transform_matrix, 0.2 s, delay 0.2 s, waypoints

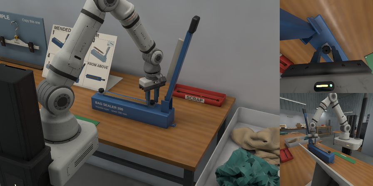R 464 -211 901, -1 0 -100, -86 51 1, 33. Base. Camera -928 -828 1803, 78 38 -49, 43 -90 -1
matrix: -0.513 -0.858 -0.014 0.464 -0.858 0.513 0.003 -0.211 0.005 0.013 -1.000 0.901; gripper: 0.033
base: 0.000 0.000 0.000

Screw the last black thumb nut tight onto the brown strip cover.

matrix: -0.515 -0.857 -0.014 0.463 -0.857 0.515 0.002 -0.211 0.005 0.013 -1.000 0.902; gripper: 0.017
base: 0.000 0.000 -0.001
